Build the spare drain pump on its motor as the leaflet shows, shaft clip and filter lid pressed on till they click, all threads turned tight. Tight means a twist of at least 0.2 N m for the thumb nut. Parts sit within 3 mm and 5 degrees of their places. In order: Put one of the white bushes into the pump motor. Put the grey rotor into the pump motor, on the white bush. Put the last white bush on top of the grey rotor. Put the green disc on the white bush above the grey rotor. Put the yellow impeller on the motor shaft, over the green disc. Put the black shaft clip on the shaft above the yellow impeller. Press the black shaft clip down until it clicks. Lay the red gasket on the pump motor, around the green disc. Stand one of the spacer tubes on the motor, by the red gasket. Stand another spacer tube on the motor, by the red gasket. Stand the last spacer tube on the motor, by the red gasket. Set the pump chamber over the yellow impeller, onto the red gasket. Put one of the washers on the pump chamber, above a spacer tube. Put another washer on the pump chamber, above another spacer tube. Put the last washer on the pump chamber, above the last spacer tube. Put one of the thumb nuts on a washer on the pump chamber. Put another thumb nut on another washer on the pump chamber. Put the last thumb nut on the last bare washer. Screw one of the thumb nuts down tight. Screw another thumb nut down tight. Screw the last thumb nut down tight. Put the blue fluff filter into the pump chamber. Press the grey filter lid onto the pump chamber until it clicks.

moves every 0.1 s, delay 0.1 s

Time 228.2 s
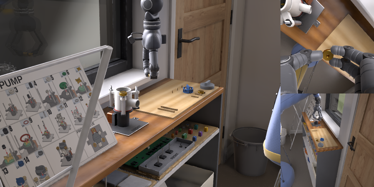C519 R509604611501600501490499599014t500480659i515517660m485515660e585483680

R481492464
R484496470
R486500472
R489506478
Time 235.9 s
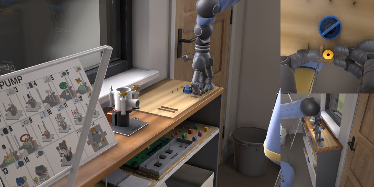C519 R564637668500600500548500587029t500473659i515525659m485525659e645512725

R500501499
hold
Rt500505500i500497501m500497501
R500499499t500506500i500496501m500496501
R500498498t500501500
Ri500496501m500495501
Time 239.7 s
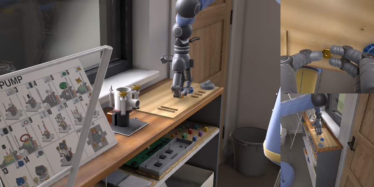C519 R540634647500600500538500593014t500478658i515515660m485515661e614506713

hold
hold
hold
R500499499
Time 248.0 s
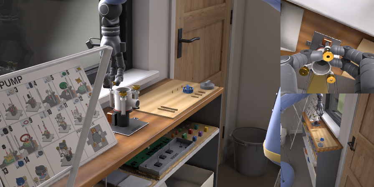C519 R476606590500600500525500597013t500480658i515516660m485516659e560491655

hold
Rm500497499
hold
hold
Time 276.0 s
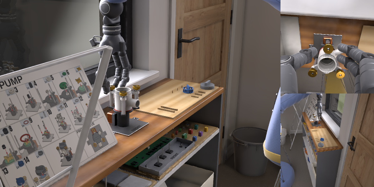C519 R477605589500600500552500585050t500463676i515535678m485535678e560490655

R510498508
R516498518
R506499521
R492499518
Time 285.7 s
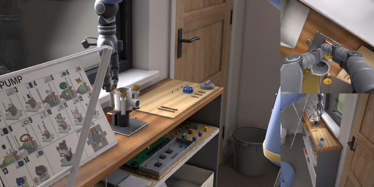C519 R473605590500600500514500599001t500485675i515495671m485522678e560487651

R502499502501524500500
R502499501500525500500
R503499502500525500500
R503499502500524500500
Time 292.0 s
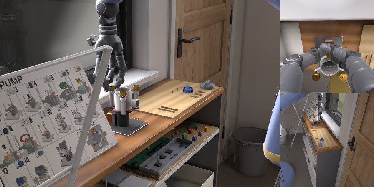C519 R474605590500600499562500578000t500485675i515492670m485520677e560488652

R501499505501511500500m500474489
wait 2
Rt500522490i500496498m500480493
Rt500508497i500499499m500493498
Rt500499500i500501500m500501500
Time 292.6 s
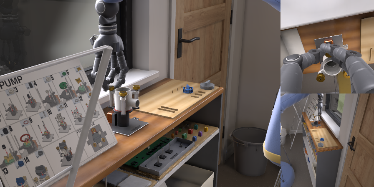C519 R474605590500600500571500570000t500484676i515492670m485521678e559490654

Rt500498500i500502500m500502500
Rt500498500i500504501m500504500
Rt500498499i500505501m500505500
Rt500493499i500523505m500507500
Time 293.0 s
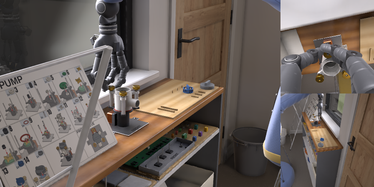C519 R474605591500600500572500569006t500479677i515494670m485523678e560490654

Rt500492499i500526506m500504500
Rt500494500i500527507m500500501
Rt500499501i500523506m500497501
R501499498500497500500i500509502m500497500
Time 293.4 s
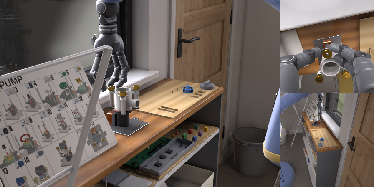C519 R474605591500600500572500569029t500472676i515517676m485528678e560490654

R501499497500484500500i500502501e501493494
R501499496500470500500t500501500
R502499496500462500500
R503499496500461500500
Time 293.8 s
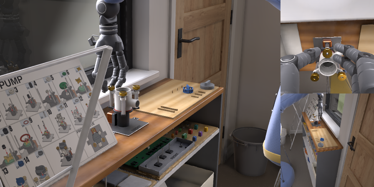C519 R475605591500600500554500584031t500472677i515526678m485525678e561487652

R502499496500461500500
R502500496500464500500
R502499497500478500500
R501499498500492500500
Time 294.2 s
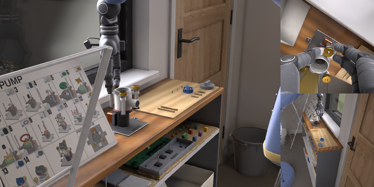C519 R476605590500600500501500600030t500473677i515526678m485525678e562481647

hold
hold
hold
hold
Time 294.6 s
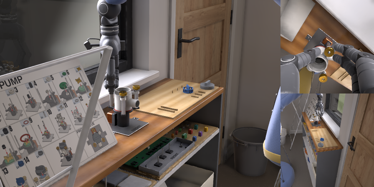C519 R476605589500600500493500600030t500473677i515526678m485525678e563481647

Rt500505500i500495500m500495500
hold
Rt500505500i500494500m500495500
Rt500505500i500498500m500495500
Rt500505500i500500499m500495500
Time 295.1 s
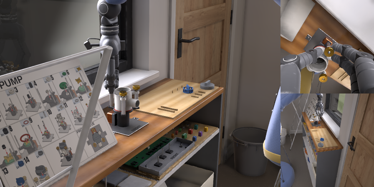C519 R476605589500600500494500600021t500478677i515522679m485521678e563481647

Rt500505500m500499500
Rt500501500i500498500m500498500
Rt500511495i500489497m500489496
Rt500522489i500479493m500480492
Rt500526487i500477491m500477490
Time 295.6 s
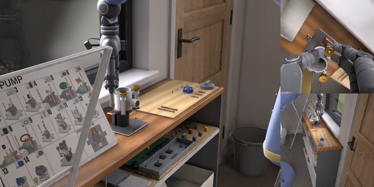C519 R476605589500600500494500600015t500482677i515521678m485519679e563481647

Rt500522490i500482493m500481492
Rt500524488i500480492m500479491
Rt500527486i500478491m500477490
Rt500528485i500477490m500476489
R500498498500504500500
R500498498500510500500
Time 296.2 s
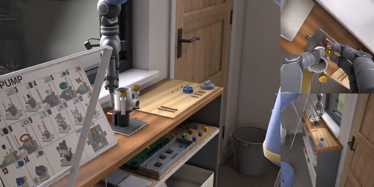C519 R476605589500600501494499600012t500484676i515519678m485517678e563481647

R500498499499515500500
R500498499499516500500
R500498499500516500500
R501498498501517500500
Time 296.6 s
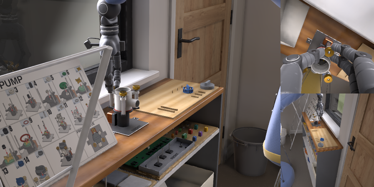C519 R475605589500600500514500599012t500483676i515519678m485517678e562483649

R501498498500517500500
R500498499500517500500i500475489m500480491
R499498499500517500500
R499498499500517500500e497505502
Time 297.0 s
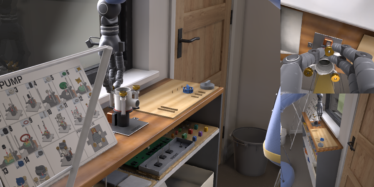C519 R476605589500600500537500593010t500484676i515519678m485514677e561486651

R500498499500513500500
hold
hold
Rt500522489i500483493m500484493
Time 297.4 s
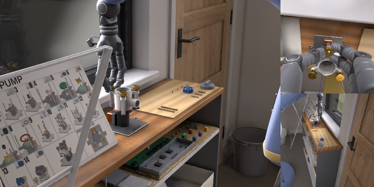C519 R475605590500600500550500587011t500483676i515518678m485516677e561487651

Rt500508497i500494498m500494498
Rt500499500i500501500m500501500
Rt500498500i500502500m500502500
Rt500497500i500503500m500503500
Rt500496500i500503500m500504500
Rt500493500i500506499m500508500
Ri500506500m500508501
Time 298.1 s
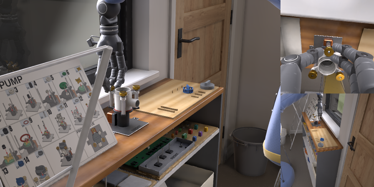C519 R475605590500600500550500587018t500480676i515522678m485519677e561486651

Ri500503500
Rm500502501
R501500499500498500500i500499500
R501499499500484500500t500499501m500499500
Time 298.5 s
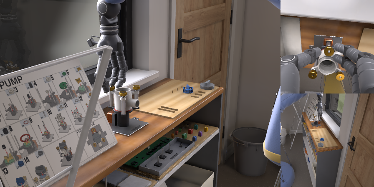C519 R475605589500600500550500587030t500474676i515526678m485526678e561487651

R501499499500469500500
R501498498500461500500
R501499498500463500500
R500499498500477500500
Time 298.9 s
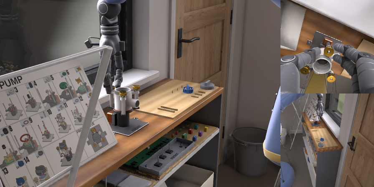C519 R476605589500600500514500599030t500473677i515526678m485526678e562483649

hold
R500499500500499501500
hold
hold
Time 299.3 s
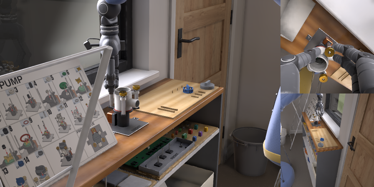C519 R476605589500600500493500600030t500473677i515525678m485526678e563481647

Rt500505500i500497501m500495500
Rt500506500i500496501
Rt500506500i500495500m500495500
Rt500506500i500494500m500494500
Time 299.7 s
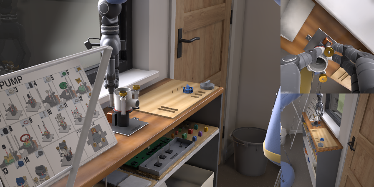C519 R476605589500600500493500600024t500477677i515524679m485522678e563481648

Rt500506500i500494500m500494500
Rt500506500i500499500m500499500
Rt500506497i500494498m500495498
Rt500518491i500485494m500485494
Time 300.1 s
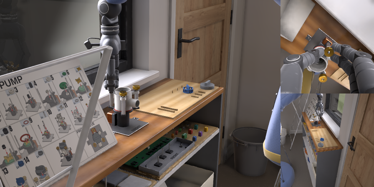C519 R476605589500600500493500600016t500482678i515520679m485520679e563481648

Rt500528484i500476489m500476489
Rt500530483i500475488m500474488
Ri500475489
Rt500529484
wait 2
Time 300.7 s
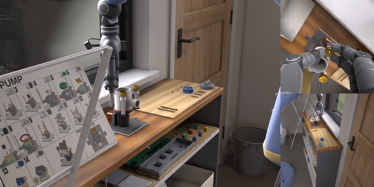C519 R476605589500600500493500600011t500484676i515518678m485518678e563481648

R501498499500502500500
R501498499500507500500
R500498499500513500500
R500498499500516500500
R501498499500516500500
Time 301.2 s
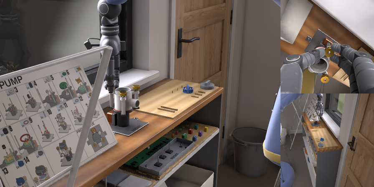C519 R476605589500600500503500600011t500484676i515518677m485518678e562482648

R501498499500517500500
R501498499500517500500
R501498499500517500500
R501498499500517500500
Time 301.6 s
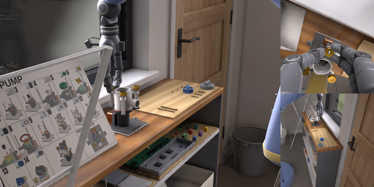C519 R475605589500600500525500597011t500484676i515518677m485518678e562484650

R501498499500518500500
R502498499500517500500
R502498498500511500500
R502498498
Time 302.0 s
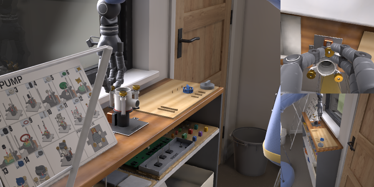C519 R475605590500600500547500588011t500483676i515517677m485518678e561487652

Ri500478490
hold
Rt500523489i500483493m500480492
Rt500508497i500494498m500493498
Rt500499500i500501500m500501500
Rt500498500i500502500m500502500
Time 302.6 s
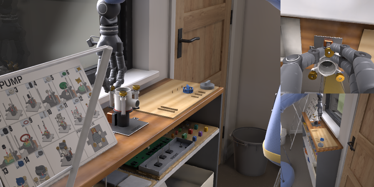C519 R475605590500600500550500587013t500483676i515517678m485519678e561487652

Rt500498500i500503500m500503500
Rt500497499i500503499m500503499
Rt500493500i500506500m500504500
Ri500506500
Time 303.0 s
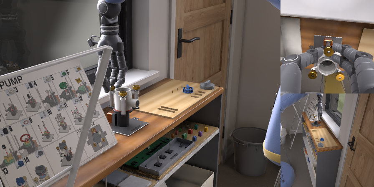C519 R475605590500600500550500586020t500479676i515522678m485522678e561487653

hold
Ri500501500
R500499499500497500500i500499500e499498496
R501499499500483500500
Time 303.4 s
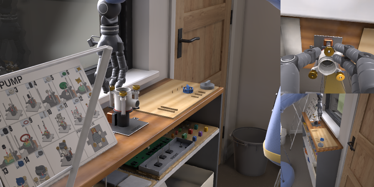C519 R475605589500600500551500586030t500473677i515527678m485525678e561487652

R502499498500469500500
R502499498500462500500
R501499498500463500500
R500498499500477500500
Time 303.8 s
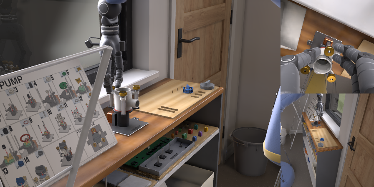C519 R476605589500600500514500599030t500473677i515526678m485525678e562483649

R500499499500492500500
hold
hold
hold
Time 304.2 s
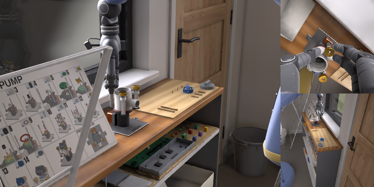C519 R476605589500600500493500600030t500473677i515526678m485525678e563481648

hold
Rt500505500i500495500m500495500
hold
Rt500505500i500495500m500495500
Rt500505500i500495500m500495500
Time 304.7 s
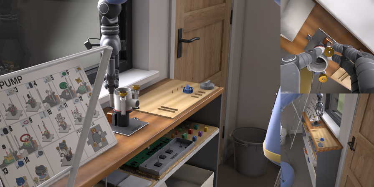C519 R476605589500600500493500600023t500476677i515522678m485522678e563481648

Rt500505500i500495500m500495500
Rt500505500i500501500m500499500
Rt500501499i500498499m500498499
Rt500512495i500489496m500490496
Rt500522489i500479492m500480492
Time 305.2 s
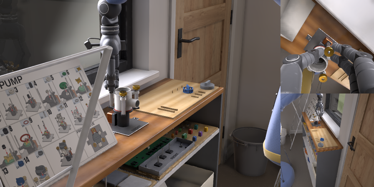C519 R476605589500600500494500600016t500481677i515521678m485519679e563481648

Rt500530484i500474489m500475489
hold
Ri500475489
hold
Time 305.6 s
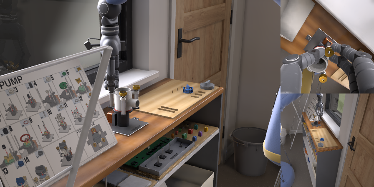C519 R476605589500600500494500600011t500484675i515518678m485516677e563481648

hold
R500498498500503500500
R500498498500509500500
R500498499500514500500
R500498499500516500500
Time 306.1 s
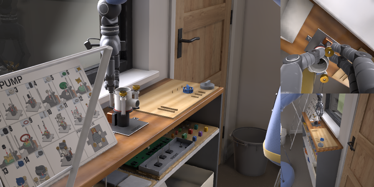C519 R476605589500600500500500600011t500484675i515518678m485516677e562482648

R500498498500516500500
R501498498500516500500
R501498498500516500500
R501498498500516500500
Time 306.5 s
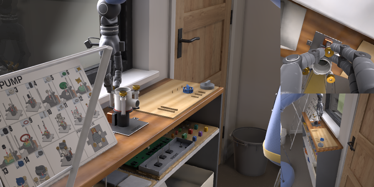C519 R475605590500600500523500597010t500484675i515516677m485516678e562484650

R502498498500517500500i500478490m500475489
R502498498500518500500
R502498498500514500500
hold
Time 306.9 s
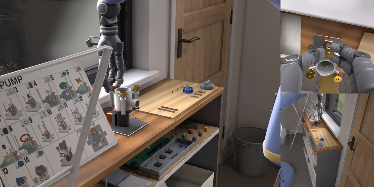C519 R475605590500600500545500589011t500484675i515515677m485518678e561487652

Ri500480491m500473488
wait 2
Rt500515494i500490496m500485495
Rt500501500i500499500m500499500
Rt500499500i500501500m500501500
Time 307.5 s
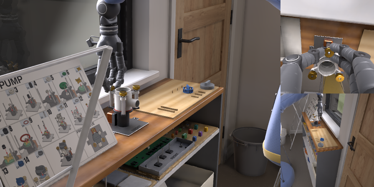C519 R475605590500600500549500587012t500483676i515515678m485519678e560487652

Rt500498500i500503500m500502500
Rt500497499i500504499m500503499
Rt500494500i500508500m500506500
Rt500493500i500509500m500505500
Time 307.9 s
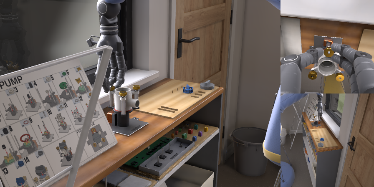C519 R475605590500600500550500587019t500479676i515519677m485522678e561487652

Ri500507500m500503500
Rt500498500i500503500
Ri500500501
R500499499500492500500
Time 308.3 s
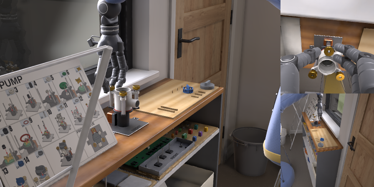C519 R475605589500600500550500587031t500473676i515527678m485526678e561487652

R501499498500476500500i500499500e502491491
R502499498500464500500
R502498498500461500500
R501499499500469500500
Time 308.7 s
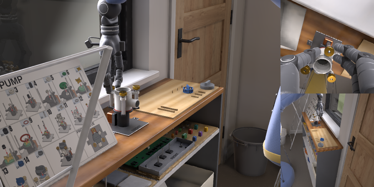C519 R476605589500600500514500599030t500473676i515526678m485526678e562484650

R500499499500485500500
hold
hold
hold
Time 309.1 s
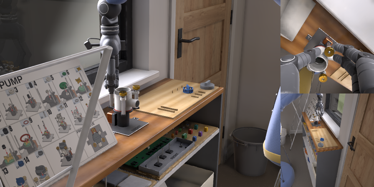C519 R476605589500600500493500600030t500473676i515526678m485526678e563481647

hold
hold
R500499499
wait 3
Rt500504500i500495500m500494500
hold
Rt500504500i500495500m500494500
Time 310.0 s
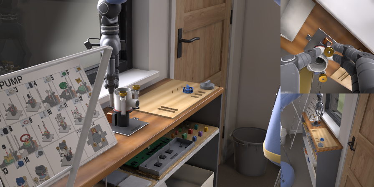C519 R476605589500600500493500600026t500475676i515524678m485523678e563481648

Rt500504501i500495500m500494500
Rt500504501i500495500m500494500
Rt500505500i500501500m500499499
Rt500506499i500501499
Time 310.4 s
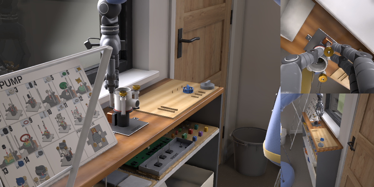C519 R476605590500600500493500600017t500480677i515520679m485519679e563481648

Rt500512495i500490496m500489496
Rt500522489i500479492m500479492
Rt500530484i500472489m500472488
hold
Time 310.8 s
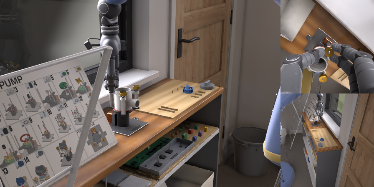C519 R476605589500600500493500600012t500483676i515519678m485516678e563481648

Rt500529484m500476489
Rm500478490
hold
R500499499500503500500
R500499499500510500500
R500499499500514500500
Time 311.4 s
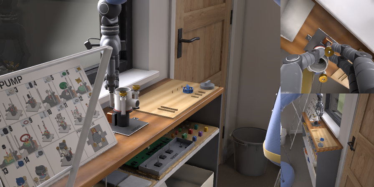C519 R476605589500600500496500600011t500483676i515519678m485515677e563481648

R500499499500515500500
R500499499500516500500t500527486i500477490m500479491
R501498499500516500500
R501499498500516500500t500529485i500477490m500477490
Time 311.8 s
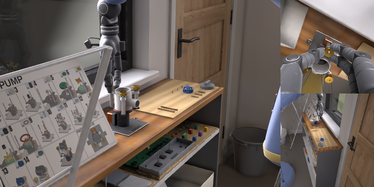C519 R475605590500600500518500598010t500483676i515517677m485515677e562484650

R501499498501516500500t500529484i500478490m500476489
R501499498501516500500
R502499498500517500500
R502499498500514500500
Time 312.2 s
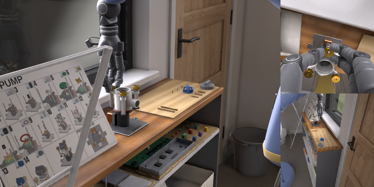C519 R475605590500600501539500592010t500483676i515515677m485517678e561486651

hold
R503499498500503500500i500481491m500473488
hold
hold
